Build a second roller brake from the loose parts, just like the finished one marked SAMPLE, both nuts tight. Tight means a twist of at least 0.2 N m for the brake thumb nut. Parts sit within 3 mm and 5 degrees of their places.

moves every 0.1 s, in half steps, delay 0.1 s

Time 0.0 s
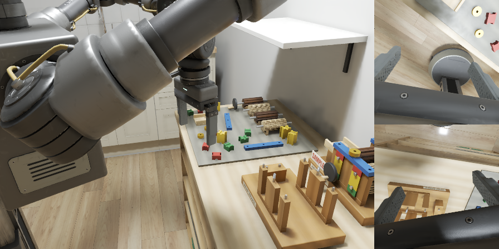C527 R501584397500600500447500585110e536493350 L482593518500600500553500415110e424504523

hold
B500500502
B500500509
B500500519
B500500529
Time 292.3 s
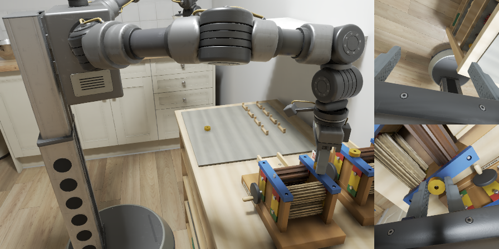C527 R576609391500600500548500588026e516528387 L503593610500600500533500406110e448504629

R498500499500574500500
R498500499500540500500
hold
hold
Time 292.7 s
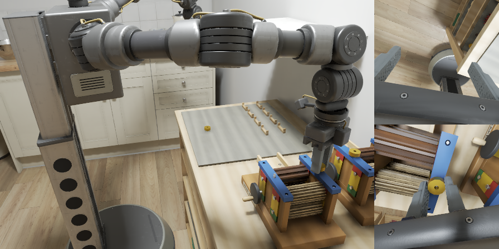C527 R576609391500600500580500560026e517529387 L503593610500600500533500406110e448504629

R498500499500500500510
R498500499500500500508
hold
hold
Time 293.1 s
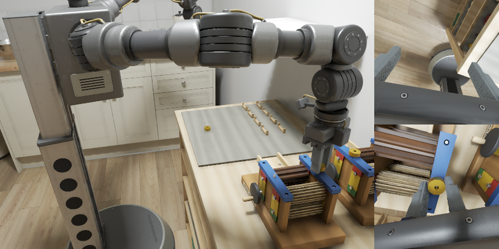C527 R576609391500600500581500559034e516529386 L503593610500600500533500406110e448504629

R502500501500498500500
R502500501500476500500
R499500502500448500500
R499498502500414500500
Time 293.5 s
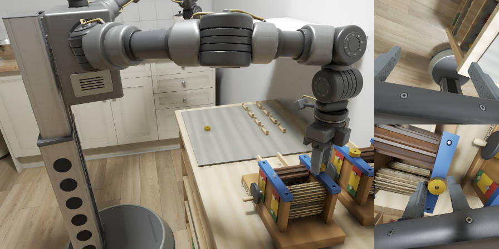C527 R576609391500600500571500571034e516529387 L503593610500600500533500406110e448504629

R500498500500392500500e499484502
R500498500500378500500
R500498500500374500500
R500500500500374500500
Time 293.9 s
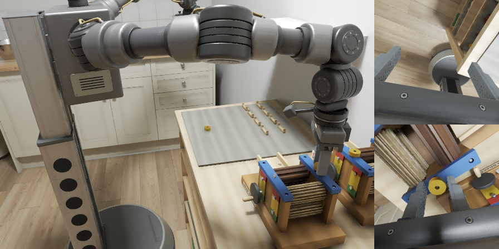C527 R576609391500600500510500599034e516526387 L503593610500600500533500406110e448504629

R500500500500374500500e501478507
R500500500500374500500
R499498502500376500500
R500498500500376500500e498498499
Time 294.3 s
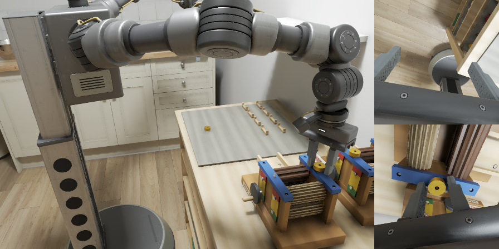C527 R576609391500600500425500566034e516522388 L503593610500600500533500406110e448504629

R500500500500372500500
R500500500500374500500e500502500
R500500500498374499500e499504497
R500500500498376499500
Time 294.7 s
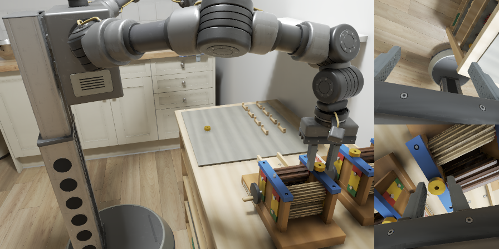C527 R576609391500600500401500485034e516523388 L503593610500600500533500406110e448504629

R498500499500374500500e500500500
R500500500500374500500e500502500
R500500500500374500500
R500500500500374500500e500500500
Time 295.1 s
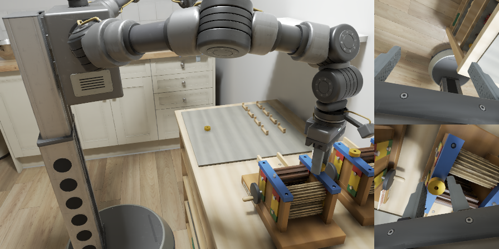C527 R576609391500600500438500422034e516523388 L503593610500600500533500406110e448504629

R500498500500372500500
R500500500500372500500e497502496
R500500500500372500500e499506497
R500500500500374500500
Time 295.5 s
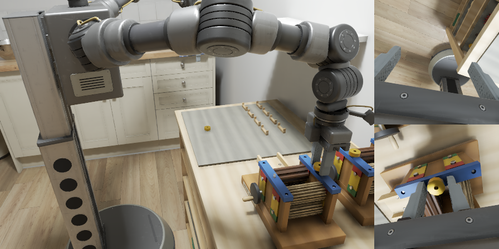C527 R576609391500600500519500402034e516522388 L503593610500600500533500406110e448504629

R498500499500374500500e500498500
R500498500500374500500e500500500
R499498502500376500500
R500500500500390500500
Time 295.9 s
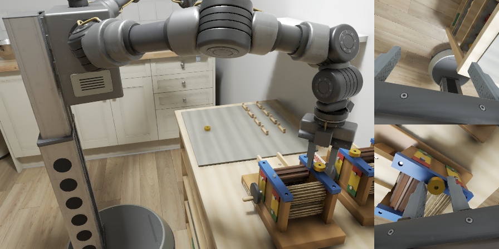C527 R576609391500600500587500450034e516522388 L503593610500600500533500406110e448504629

R498500499500410500466
R500498500500444500500
R500498500500474500500
hold
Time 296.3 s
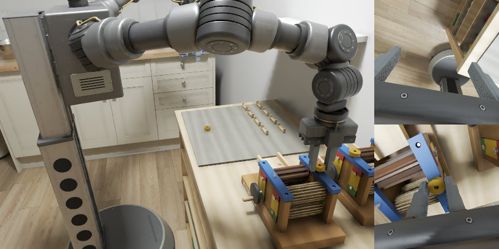C527 R576609390500600500600500502026e516521388 L503593610500600500533500406110e448504629

R499500502500502500500
R499500502500524500500
R499500502500552500500
R499500502500586500500
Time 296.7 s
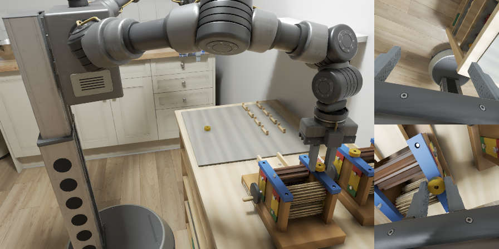C527 R576609390500600500600500493026e516521388 L503593610500600500533500406110e448504629

R500500500500610500500
R500500500500624500500
R500500500500626500500
R500500500500626500500
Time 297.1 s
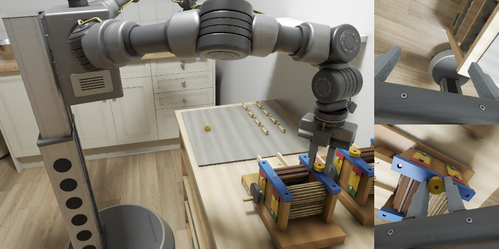C527 R576609391500600500569500427026e516524388 L503593610500600500533500406110e448504629

R500500500500626500500
R502500501501626498500e499504497
R502500501501626498500
R503500499500628500500e500502500
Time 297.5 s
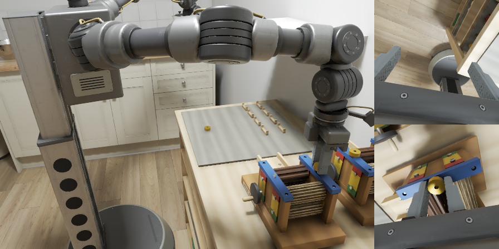C527 R576609391500600500479500402026e517527387 L503593610500600500533500406110e448504629

R501500498500626500500e500498500
R501500498500626500500
R501500498500626500500e500500500
R501500498500628500500e498496499
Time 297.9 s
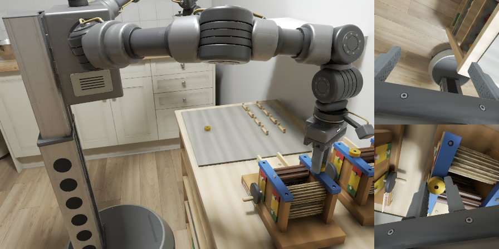C527 R576609391500600500418500443026e517527387 L503593611500600500533500406110e448504629

R501500498500626500500
R501500498500626500500e500498500
R499500497500626500500
R499500497500628500500e500496500
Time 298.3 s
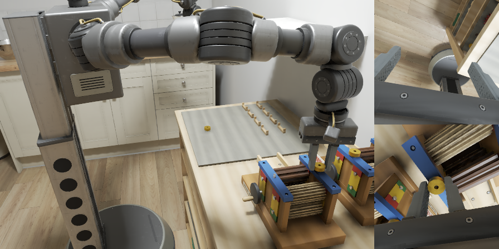C527 R576609391500600501403500525026e517527387 L503593611500600500533500406110e448504629

R499500497499628502500
R499500497499626502500e501498503
R499500497500626500500
R498500499500626500500e498494499
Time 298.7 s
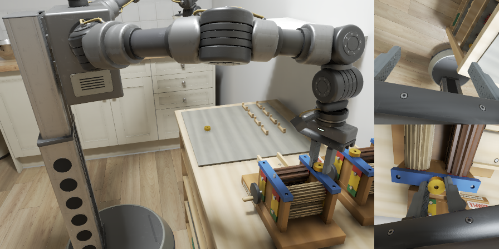C527 R576609391500600500457500590026e517527387 L503593611500600500533500406110e448504629

R498500499500624500500
R498500499500626500500e498494499
R498500499500626500500
R498500499500610500500
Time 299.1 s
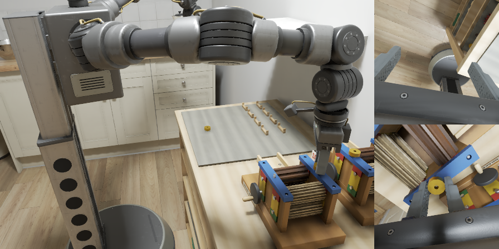C527 R576609391500600500540500592026e517527387 L503593610500600500533500406110e448504629

R498500499500590500500
R497500501500556500500
R497500501500526500500
hold
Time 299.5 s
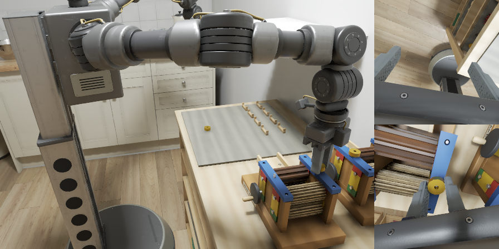C527 R576609390500600499581500558026e517529387 L503593610500600500533500406110e448504629

hold
R497500501502498501510
R497500501502498501508
hold
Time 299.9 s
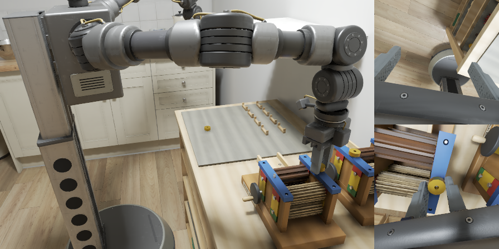C527 R576610391500600500582500557035e517529387 L503593610500600500533500406110e448504629

hold
R500500500500498500500
R500500500500476500500
R500500500500448500500
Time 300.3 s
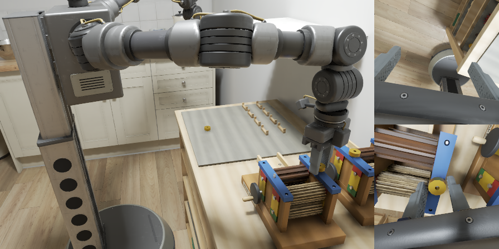C527 R576610391500600500581500559034e517529387 L503593610500600500533500406110e448504629

R502498501500414500500e497482501
R502498501500392500500
R500498500500378500500
R500500500500374500500
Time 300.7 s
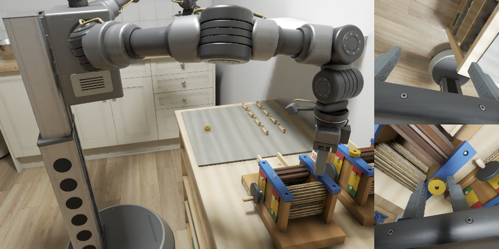C527 R576609391500600500523500597034e517526388 L503593610500600500533500406110e448504629

R500500500500374500500
R500500500500374500500
R498500499500374500500
R498498499501374498500
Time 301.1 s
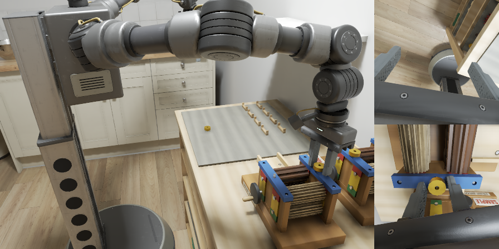C527 R576609391500600500450500587034e517524388 L503593610500600500533500406110e448504629

R498500499500372500500e498494499
R500498500500374500500
R499500502500374500500e500500500
R500500500500374500500
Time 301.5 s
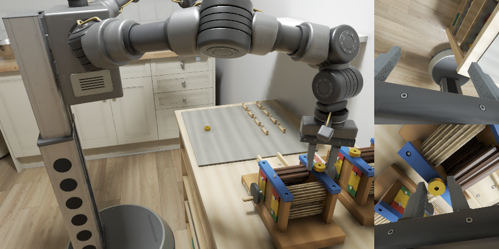C527 R576609391500600500402500518034e517523388 L503593610500600500533500406110e448504629

R500500500500372500500e499508497
R500500500500374500500
R500500500500374500500e500502500
R500498500500372500500
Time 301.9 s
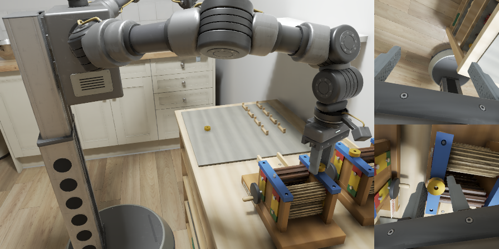C527 R576610390499600500422500437034e517523388 L503593610500600500533500406110e448504629

R500498500501374498500e499500497
R500500500501372498500e498506495
R500500500500374500500
R500500500500374500500e498498499
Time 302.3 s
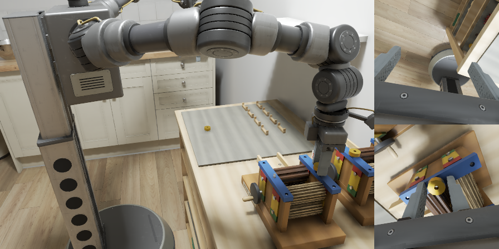C527 R576609391500600500497500400034e516523388 L503593610500600500533500406110e448504629

R500498500500374500500e497502496
R498500499500374500500
R498500499500374500500e500500500
R500500500500374500500
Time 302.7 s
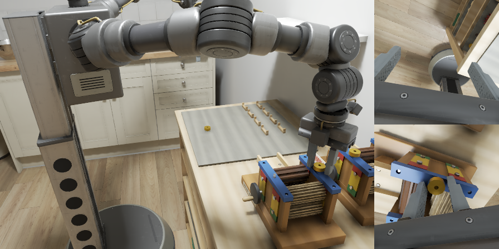C527 R576609391500600500581500441034e516522388 L503593610500600500533500406110e448504629

R500500500500388500500e500500500
R500498500500408500466
R500500500500444500500
hold
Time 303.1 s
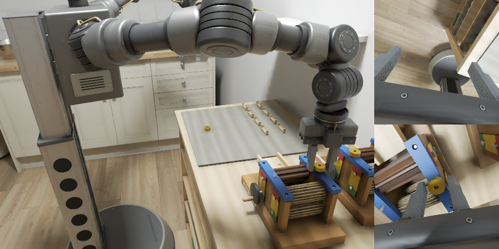C527 R576609390500600500600500497034e516522388 L503593610500600500533500406110e448504629

hold
hold
R499500502500524500500
R499500502500552500500
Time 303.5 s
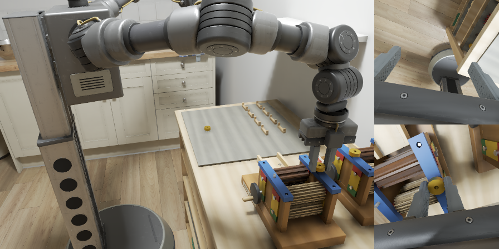C527 R576610390500600500600500501024e516522388 L503593610500600500533500406110e448504629

R499500502500586500500
R500500500500608500500
R500500500500622500500
R500500500500626500500
